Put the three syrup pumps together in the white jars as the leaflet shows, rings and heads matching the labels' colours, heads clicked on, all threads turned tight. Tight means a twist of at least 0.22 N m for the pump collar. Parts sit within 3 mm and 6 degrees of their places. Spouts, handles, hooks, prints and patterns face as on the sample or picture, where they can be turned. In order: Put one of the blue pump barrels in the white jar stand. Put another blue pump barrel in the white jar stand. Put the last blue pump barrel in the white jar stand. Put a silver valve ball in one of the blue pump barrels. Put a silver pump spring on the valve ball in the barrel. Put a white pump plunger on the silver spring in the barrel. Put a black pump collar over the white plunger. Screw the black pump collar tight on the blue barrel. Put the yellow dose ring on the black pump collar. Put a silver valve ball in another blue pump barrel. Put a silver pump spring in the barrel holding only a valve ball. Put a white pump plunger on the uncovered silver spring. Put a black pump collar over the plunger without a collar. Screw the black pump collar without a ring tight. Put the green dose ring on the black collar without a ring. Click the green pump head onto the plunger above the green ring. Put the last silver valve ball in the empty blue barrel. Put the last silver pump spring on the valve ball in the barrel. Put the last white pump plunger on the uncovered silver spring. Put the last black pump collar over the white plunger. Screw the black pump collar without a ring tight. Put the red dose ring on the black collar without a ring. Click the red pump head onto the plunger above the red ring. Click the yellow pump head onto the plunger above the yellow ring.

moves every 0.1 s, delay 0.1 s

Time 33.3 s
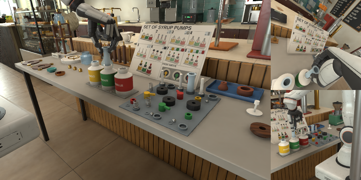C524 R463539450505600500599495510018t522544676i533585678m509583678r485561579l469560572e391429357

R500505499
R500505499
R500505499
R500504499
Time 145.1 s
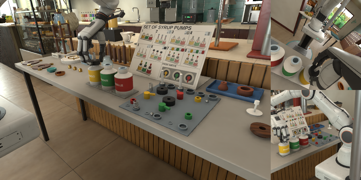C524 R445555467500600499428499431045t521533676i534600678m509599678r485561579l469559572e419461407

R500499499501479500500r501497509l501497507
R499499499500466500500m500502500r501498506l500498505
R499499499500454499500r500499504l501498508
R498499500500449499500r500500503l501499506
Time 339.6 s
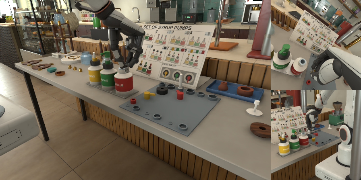C524 R486547417499600500581501559009t521550677i534582678m509581677r485560580l469560572e389426348

R496493512500509500500
R496493512500510500500
R497493512500510499500
R496494515500510499500
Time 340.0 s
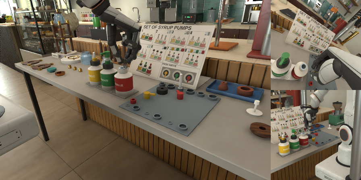C524 R484543423499600500589501546009t521550677i534582678m509581677r485560580l469560572e388426348

R493496523500511500500
R493501525500509500500
R495509517500505500500
R497512507
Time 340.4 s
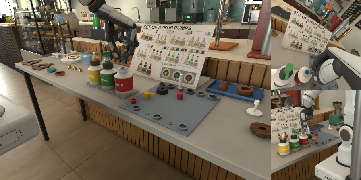C524 R482542431500600500594500533009t521551677i534582678m509581677r485560580l469560572e391427351

Rm500497499r500502499
hold
hold
hold
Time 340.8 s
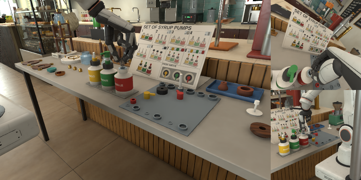C524 R481545434500600500595500530009t521551676i534582678m509581677r486561579l469560572e392427353

hold
hold
R501499499
hold
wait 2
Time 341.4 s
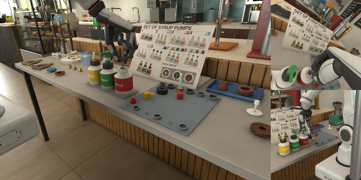C524 R481545434500600500595500530009t521551676i534582678m509581677r486561579l469560572e392427353

R500501498501500503500
R502502497504500509500
R504503497506500513500
R505503497506500514500
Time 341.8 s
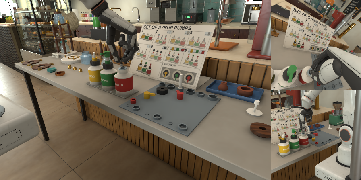C524 R481546434491600503595508530009t521551676i534582678m509581677r486561579l469560572e393427353

R505503498505500511500
R504503498503500506500
R502503498
R501501499
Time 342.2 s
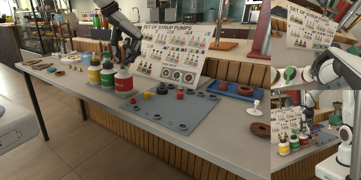C524 R482548433477597508593519531009t521551676i534582678m509581677r486561579l469560572e398428356

R501501499
R502502498
R501502498500501498500
R498501500498501494500
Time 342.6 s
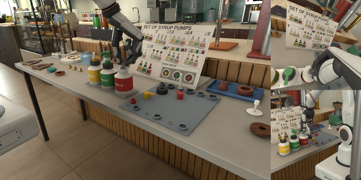C524 R483548433478597508593519531009t521551676i534582678m509581677r486561579l469560572e399428356

R494501502496500491500
R493501502496500490500
R494501502496500490500
R494502502496500490500
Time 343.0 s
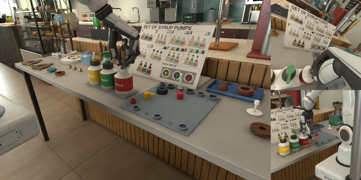C524 R482549433491599504595508530009t521551676i534582678m509581677r486561579l469560572e396427355

R495502502497500492500
R497503501
R499503500
R500503499
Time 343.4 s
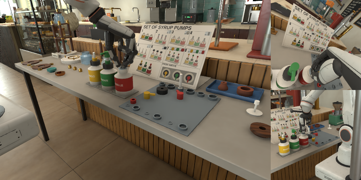C524 R481551434500600500595500530009t521551676i534582678m509581677r486561579l469560572e394427355

R500502499
hold
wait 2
Rt501505498i500498499m500498499
Rt500501500i500499500m500499500
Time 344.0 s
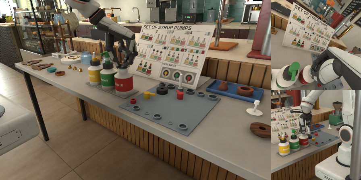C524 R481552434500600500595500530009t521551676i534582678m509581677r486561579l469560572e395427356

Rt500499500i500501500m500501500
Rt500498500i500502500m500502500
Rt500498500i500502500m500503500
Rt500498500i500503500m500503500
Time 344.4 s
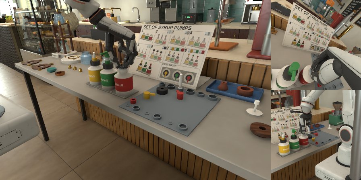C524 R481552434500600501595500530013t521549677i534584678m509582678r486561579l469560572e395427356

Rt500498500m500503500r500499501l500499501
Rm500503500r500498506l501497504
Rr500498505l502496506
Rr500498509l501499506
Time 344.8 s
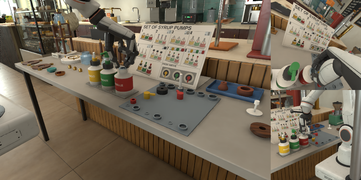C524 R481552434500600501595500530018t521546677i534586678m509586678r486560581l469558574e395427356

R500497499r500499506l500499504
R501490499r500501505
R507486499r500500503l501500502
R519486498r500500503l501500502
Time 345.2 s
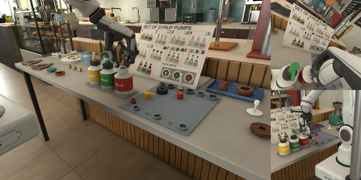C524 R481550434500600501595500530019t521546677i534587678m509587678r486558590l469556580e394427355

R532491497r500499502l501500502
R543496496r500499502l500500503
R549501495
R550503495
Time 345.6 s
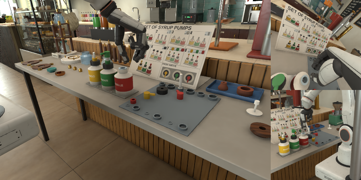C524 R494546433499600500595501530019t521546677i534587678m509587678r486558593l470556583e399428358

R551504496500500499500
R551506496
R549509495
R549510495
